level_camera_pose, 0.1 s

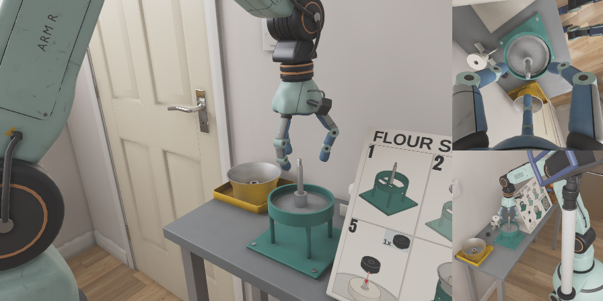R 121 254 641, 1 100 1, -98 1 21, 76, tips 0 -46 146, 40 23 146, -40 23 146. Base. Camera 457, -3 34 94, 100 9 0
R530564410501600501402501521076t500500500i500500500m500500500 B500500500

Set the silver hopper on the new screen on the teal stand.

R528559417500600500402500521076
